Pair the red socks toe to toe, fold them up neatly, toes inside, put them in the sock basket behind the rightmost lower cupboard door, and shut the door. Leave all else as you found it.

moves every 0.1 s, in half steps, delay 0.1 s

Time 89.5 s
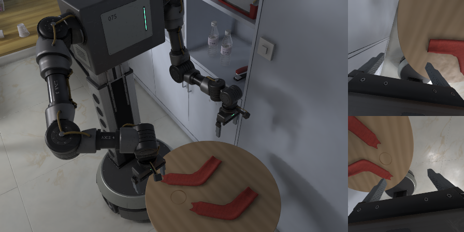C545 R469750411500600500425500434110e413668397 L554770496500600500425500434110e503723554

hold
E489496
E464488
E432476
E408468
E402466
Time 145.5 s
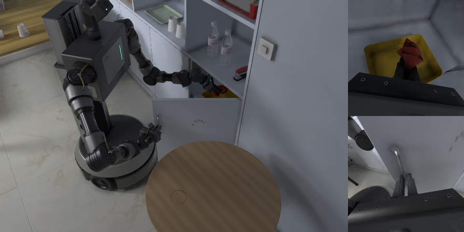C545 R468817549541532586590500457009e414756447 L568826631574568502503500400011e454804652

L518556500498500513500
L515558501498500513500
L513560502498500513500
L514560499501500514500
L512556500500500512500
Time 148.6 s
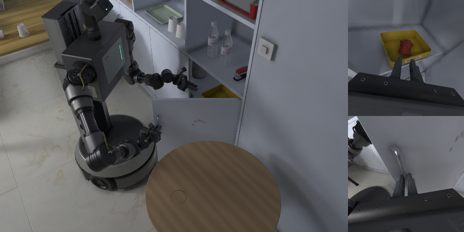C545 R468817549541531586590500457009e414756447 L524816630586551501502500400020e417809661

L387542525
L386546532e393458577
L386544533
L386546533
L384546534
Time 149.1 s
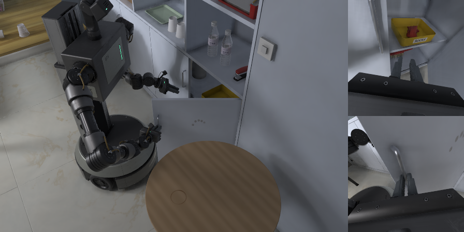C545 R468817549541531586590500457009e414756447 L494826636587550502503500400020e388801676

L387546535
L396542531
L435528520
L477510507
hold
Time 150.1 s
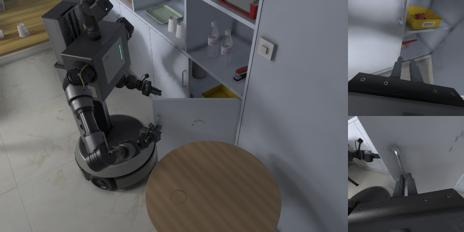C545 R468817552542531585590500456009e415757449 L467836645587550502503500400020e369785689

R508502598e549542551
R513502595500502500500e550540557
R517502594500502500500e549540561
R521502594e548538566
R525502593500502500500e547536572
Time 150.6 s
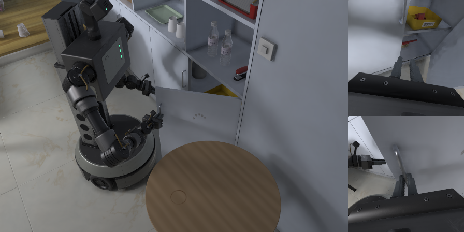C545 R471817576543531585589500455009e425766461 L467836645587550502503500400020e369785689

R531502592500504500500e546534576
R535502591500504500500e545530579
R538502588e543524581
R542502585498502500500e541518581
R546502585498504500500e540512584
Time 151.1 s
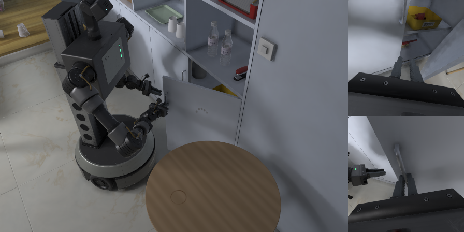C545 R479817600545531584588500453009e437775481 L467836645587550502503500400020e369785689

R552502583e538508584
R553502581e536504585
R559504578500504500500e532500585
R560504573
R560502565498504500500
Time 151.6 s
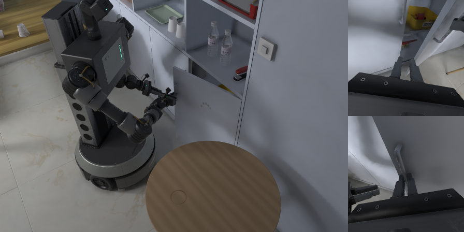C545 R493817623547531583587500451009e448777504 L467836645587550502503500400020e369785689

R559502559
R553504548
R547502539
R541502532498502500500e512488551
R541502530e512486549
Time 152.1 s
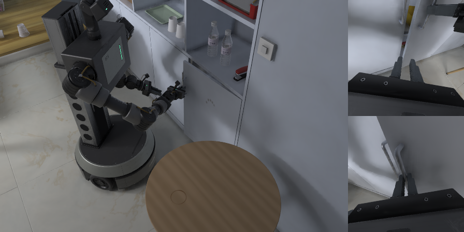C545 R507817637548531582586500450009e452775523 L467836645587550502503500400020e369785689

R539502529500502500500e508488549
R536502525
R523502514498502500500
hold
R505500503500500500500
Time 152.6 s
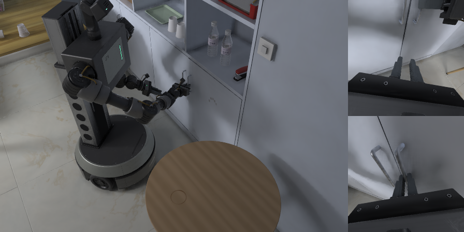C545 R514817643549531582586500449009e454773533 L467836645587550502503500400020e369786689

hold
hold
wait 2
R500500500500500500517
hold
hold
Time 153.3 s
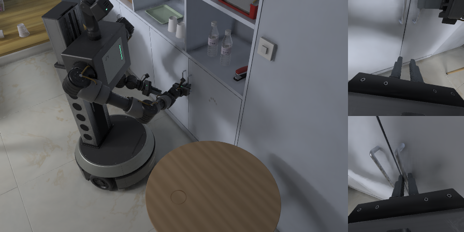C545 R515818643549531582586500449019e454773534 L467836645587550502503500400020e369786689

hold
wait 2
R496496493
R487486476
R477478456500500500509
R469474437
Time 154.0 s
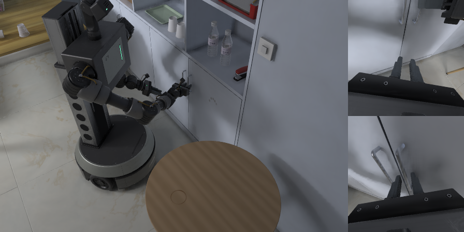C545 R513816641549531582586500449026e454773531 L467836645587550502503500400020e369785689

R461472428500500500522e500494408
R454470424e496490403
R451468418500500500512e490488400
R450468416e482488402
R459474429e482488420
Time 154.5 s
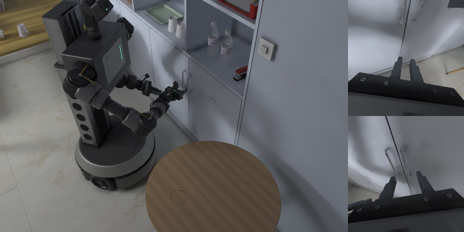C545 R501807620549532581585500448060e452770500 L467836645587550502503500400020e369785689

R478486462
hold
hold
hold
hold
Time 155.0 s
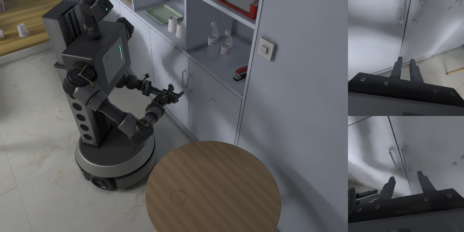C545 R497805613549532581586500448060e451769495 L467836645587550502503500400020e369785689

hold
hold
hold
hold
hold
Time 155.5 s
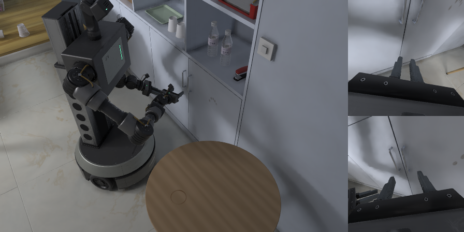C545 R497805613549532581586500448060e451769495 L467836645587550502503500400020e369785689

hold
hold
hold
hold
hold
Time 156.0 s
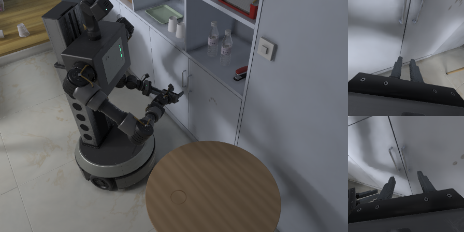C545 R497805613549532581586500448060e451769495 L467836645587550502503500400020e369785689

done
